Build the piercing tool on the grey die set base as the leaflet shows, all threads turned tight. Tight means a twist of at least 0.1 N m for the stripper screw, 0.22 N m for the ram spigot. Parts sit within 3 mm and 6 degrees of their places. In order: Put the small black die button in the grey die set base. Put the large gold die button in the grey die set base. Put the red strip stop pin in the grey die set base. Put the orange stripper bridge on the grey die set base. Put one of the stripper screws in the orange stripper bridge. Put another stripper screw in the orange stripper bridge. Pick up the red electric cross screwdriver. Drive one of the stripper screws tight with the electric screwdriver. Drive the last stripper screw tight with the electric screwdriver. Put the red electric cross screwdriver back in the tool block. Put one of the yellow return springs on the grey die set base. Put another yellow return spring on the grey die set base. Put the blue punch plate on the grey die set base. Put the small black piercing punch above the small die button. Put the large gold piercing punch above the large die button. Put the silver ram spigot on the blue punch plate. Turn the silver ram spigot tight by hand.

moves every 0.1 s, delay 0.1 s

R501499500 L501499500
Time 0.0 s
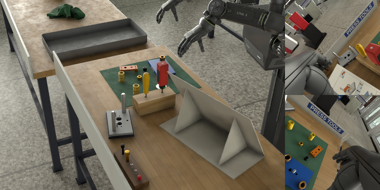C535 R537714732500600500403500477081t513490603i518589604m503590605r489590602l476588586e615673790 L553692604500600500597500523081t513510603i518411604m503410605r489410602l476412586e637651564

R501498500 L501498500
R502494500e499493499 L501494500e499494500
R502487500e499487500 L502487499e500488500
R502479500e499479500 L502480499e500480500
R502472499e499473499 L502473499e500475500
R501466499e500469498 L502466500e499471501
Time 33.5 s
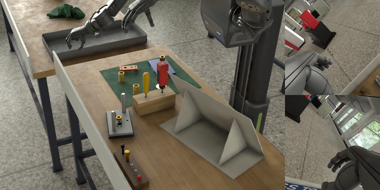C535 R426712660471595507404471502029t512519605i520560606m505559606r492534556l483533550e503654713 L500645563500600500595500531081t513510603i518411604m503410605r489410602l476412586e588604530

R522479569498504506500e534493558
R528480567498504506500e540497558
R533482566498504506500e546500557
R537484564498504506500
R538486561498503505500
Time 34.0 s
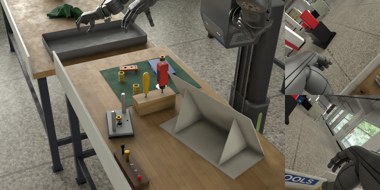C535 R433705684464593506407463507029t512519605i520560606m505559606r492534556l483533550e517651737 L500645564500600500595500531081t513510603i518411604m503410605r489410602l476412586e588604531

R537490554499503505500
R534494546499502504500
R528501535500502503500
R521505525
R513506515500501501500
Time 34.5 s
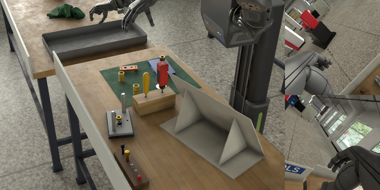C535 R447701707457590506411457512029t512519605i520560606m505559606r492534556l483533550e537654754 L501645564500600500595500531081t513510603i518411604m503410605r489410602l476412586e588604531

hold
hold
R502500500
hold
hold
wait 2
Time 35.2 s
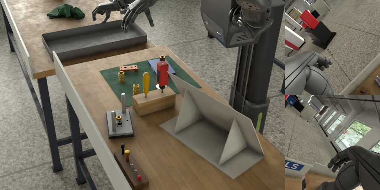C535 R449703709457590506411456512029t512519605i520560606m505559606r492534556l483533550e542655756 L500645564500600500595500531081t513510603i518411604m503410605r489410602l476412586e588604531

R502499498
hold
hold
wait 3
Li501500500r500507501l500501501
Lm501500500r500532497l501517506
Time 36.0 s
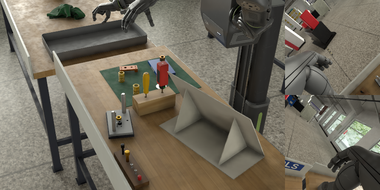C535 R449703709457590506411456512029t512519605i520560606m505559606r492534556l483533550e541655756 L500645564500600500595500531081t513510603i518411604m503410605r489410602l476412586e588604531

Li502500500m502500500r501553476l505544499
Lr502545460l506552476
Lr501522459l504534460
Lr501504477l501510469
Ll500499485
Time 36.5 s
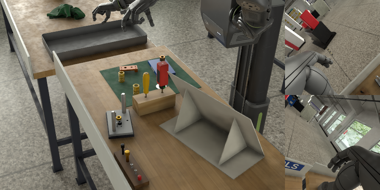C535 R449703709457590506411456512029t512519605i520560606m505559606r492534556l483533550e541655756 L500645564500600500595500531081t513511603i520411604m505410605r491467561l482468559e588604531

Lr500499497l500500496
L502498497r500500498l501500498
L502497492500498500500r500500499
L502505485500497500500t500495501i500508501m500506500l500500499
L502522478500495500500t500489501i500514501m500511500
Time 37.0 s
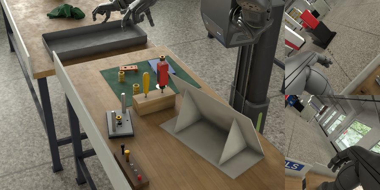C535 R449703709457590506411456512029t512519605i520560606m505559606r492534556l483533550e541655756 L500645563500600500595500531081t513510603i520412604m505411605r492466556l482467551e588604530

L501540472500494501500t500489501i500513500m500512500
L502554467500493501500t500488500i500511500m500512500
L502560465500493501500t500488500i500512500m500512500e500535477
L502564465500493501500t500488500i500512500m500512500e499541476
L502565465499492501500t500488500i500512500m500512500e498546476
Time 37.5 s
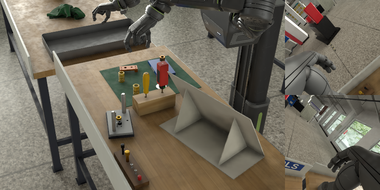C535 R449703709457590506411456512029t512519605i520560606m505559606r492534556l483533550e541655756 L500662551500600500592500539048t513492605i520433605m505430605r492466556l482467550e589612524

L502565465499492501500t500489500i500505500m500511500e498548478
L502565465499492500500t500492500i500504500m500505500e499545481
L502565466500492500500t500497500m500503500e500545484
L502565466500493501500t500498499i500503499m500502499
L502565466500493501500t501489497i499507499m500507498r500500498l501500498
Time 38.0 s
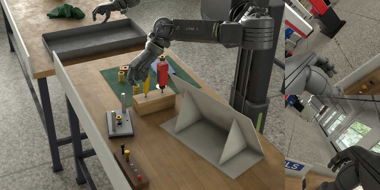C535 R449703709457590506411456512029t512519605i520560606m505559606r492534556l483533550e541655756 L500688538499600500587501549026t513480605i520442605m505441605r492466556l482467550e589630516

L502566466499493501500t500496500i500502500m500502500r500500499l501500500e500536492
L502566467499492501500t501491498i500504499m500504499r500500498l500500499
L502566467499492501500t499505501i501496500m500497501r500500501l500500501
L502566467499493501500i500496501
L502566468499493501500i500496501
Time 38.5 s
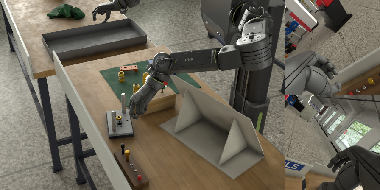C535 R450703709457590506411456512029t512519605i520560606m505559606r492534556l483533550e541655756 L501714524499600499582502557017t513474603i520445604m505445605r492466555l482467550e588644513

L502566468499493501500
L501566469500493501500
L501565469500493501500
L501561472500494501500
L501555477499495501500
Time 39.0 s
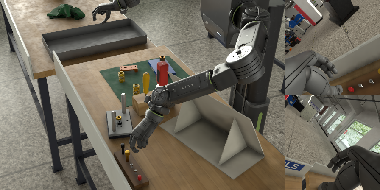C535 R450703709457590506411456512029t512519605i520560606m505559606r492534556l483533550e541655756 L501740512498600499576502565023t512478604i520442605m505443605r492466555l482467550e584656514

L501546484499496501500
R501499500 L501537490
L500525495
hold
L500505500
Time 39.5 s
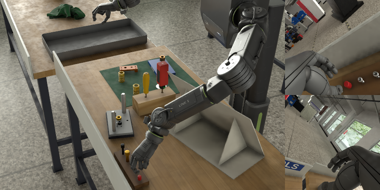C535 R449703709457590506411456512029t512519605i520560606m505559606r492534556l483533550e541655756 L501757506498600498573503568023t512478604i520442605m505443605r492466555l482467550e579666517

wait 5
L502499500
hold
hold
hold
L501505500
L500511500
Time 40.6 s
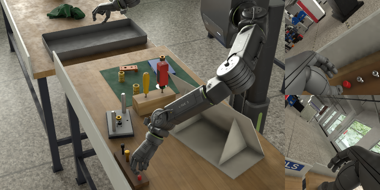C535 R449703709457590506411456512029t512519605i520560606m505559606r492534556l483533550e541655756 L501757506498600498573503568023t512478604i520442605m505443605r492466555l482467550e578667517

L500516501
L500517501
L500516501
L501515500
L501513500
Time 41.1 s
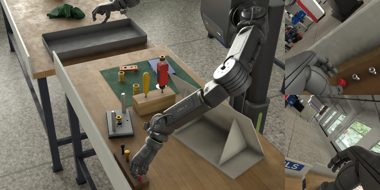C535 R449703709457590506411456512029t512519605i520560606m505559606r492534556l483533550e541655756 L501763506498600498573503568023t512478604i520442605m505443605r492466555l482467550e576670519

L501512501
hold
hold
hold
Lt500498500i500503500m500503500
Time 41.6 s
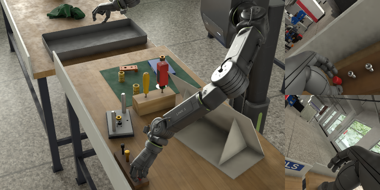C535 R449703709457590506411456512029t512519605i520560606m505559606r492534556l483533550e541655756 L501767506498600498573503568023t512478604i520442605m505443605r492466555l482467550e575673520

Lt500495500i500505500m500505500
Li500505500m500505500
Lt500496500i500505500m500505500
Lt500497500i500505500m500505500
Lt500497500i500505500m500505500
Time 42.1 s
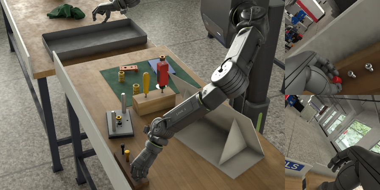C535 R449703709457590506411456512029t512519605i520560606m505559606r492534556l483533550e541655756 L501767506498600498573503568012t513473604i520449605m505449605r492466555l482467550e575673520

Lt500497500i500505500m500505500
Lt500499500i500501500m500501500
Lt500496499i499502499m500501499r500500499l500500499
Lr500500498l500500498
L502499500t501495499i500504499m500503499
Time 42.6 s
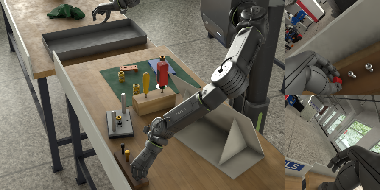C535 R449703709457590506411456512029t512519605i520560606m505559606r492534556l483533550e541655756 L501767506498600498573503568009t512473605i520451606m505452606r492466555l482467550e575673520

L501493500r500500498l501500498e498493499
L501484500
L501474500
L501465501
R502499500 L500457510500503500500
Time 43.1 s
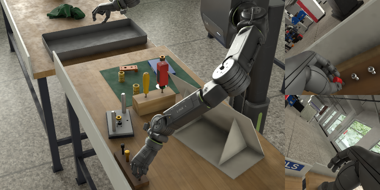C535 R449703709457590506411456512029t512519605i520560606m505559606r492534556l483533550e541655756 L501762506498600498573503568008t513473605i521452606m505453606r492466553l483467547e576670519

L498454521500507500500
L495460540500513500500e504477495
L492471556501518499500
L490480568501522499500
L489486573501523499500
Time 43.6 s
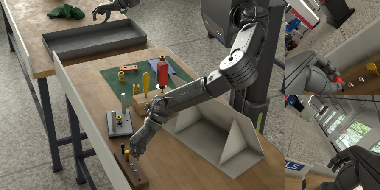C535 R450703709457590506411456512029t512519605i520560606m505559606r492534556l483533550e541654756 L499748519498600498582503557008t513473605i521452606m505453606r492466553l483467547e579661516

L489490575501524500500e481496508
L490492575501524500500e476497511
L490494575500525500500e472498514
L490496575501525500500e469498517
L490498575501524500500
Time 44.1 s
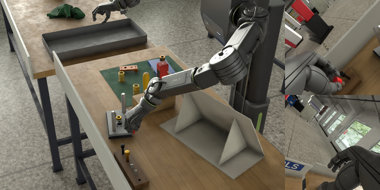C535 R449703709457590506411456512029t512519605i520560606m505559606r492534556l483533550e541655756 L494744548498600499596502528008t513473605i521452606m505453606r492466553l483467547e572660519

L490500575501524500500
L490502575501524500500
L490505574500524500500e463506531
L490509573500524500500e462506535
L490514568500522500500e464509537
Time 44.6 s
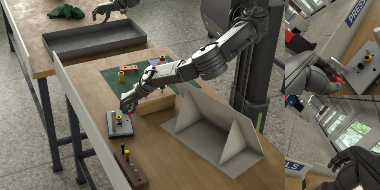C535 R449703709457590506411456512029t512519605i520560606m505559606r492534556l483533550e541655756 L489745578498600500600502495008t513473605i521452606m505453606r492466553l483467547e559661528

L493525552501517500500e473517532
L496534533501511500500
L500537515
L501532505
L502520500
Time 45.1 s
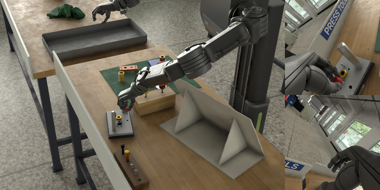C535 R449703709457590506411456512029t512519605i520560606m505559606r492534556l483533550e541655756 L486756595499600501597501476008t513473605i521452606m505453606r492466553l483467547e549668540

hold
L501503499
hold
hold
hold
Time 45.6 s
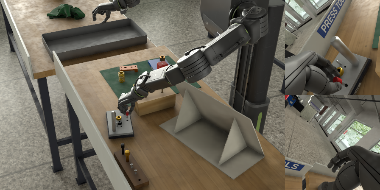C535 R449703709457590506411456512029t512519605i520560606m505559606r492534556l483533550e541655756 L486760595499600501597502476008t513473605i521452606m505453606r492466553l483467547e549672541

hold
hold
L502499499
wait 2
L502503498
L502507498
L502509498
L501508499
L501506499
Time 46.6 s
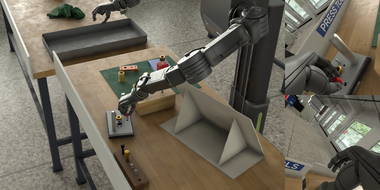C535 R449703709457590506411456512029t512519605i520560606m505559606r492534556l483533550e541655756 L487762594499600501597502476008t513473605i521452606m505453606r492466553l483467547e549673541

L501506500
L502506500
L501506500
hold
L501502499
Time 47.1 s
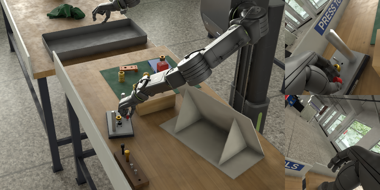C535 R449703709457590506411456512029t512519605i520560606m505559606r492534556l483533550e541655756 L487764594499600501597501476008t513473605i521452606m505453606r492466553l483467547e549676542

hold
hold
hold
Lt501497499i499501499m500501499
Lt499500500i500501500m500501500
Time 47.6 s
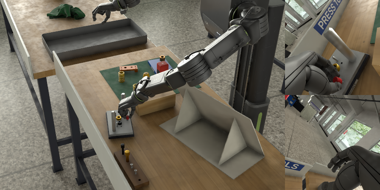C535 R449703709457590506411456512029t512519605i520560606m505559606r492534556l483533550e541655756 L486765594499600501597502476008t513473605i521452606m505453606r492466553l483467547e549676542

Lt500501500i500499500m500499500
Lt500502500i500498500m500498500
Lt500502500i500497500m500497500
Lt500503500i500497500m500497500
Li500495500m500494500r500500501l500500501
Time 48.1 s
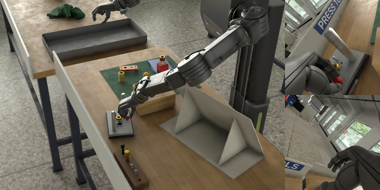C535 R449703709457590506411456512029t512519605i520560606m505559606r492534556l483533550e541655756 L486765594499600501597502476012t513475605i521450606m505451606r492466553l483467547e549676542

Lt500501500r500500502
Lm500497500l500500502
Lt500499500i499499500
R503496499500499500500 L501494500r500500501
R505490499500496499500 L502485500
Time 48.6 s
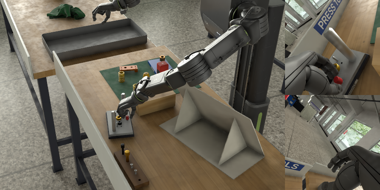C535 R449703709457590506411456512029t512519605i520560606m505559606r492534556l483533550e541655756 L486765594499600501597502476019t513477605i520445606m505445606r492466554l482467549e549676542

R509491500500492498500t500496500i500504500m500505500 L503472496500499501500r500500501e500478491
R513500501500486496500t500490500i500510500m500511500 L505460489500497501500
R516512501500482495500t500488500i500512500m500513500 L509454477500494502500
R519522501500478494500 L513453464501490504500
R521527501500477494500 L517456453501486506500
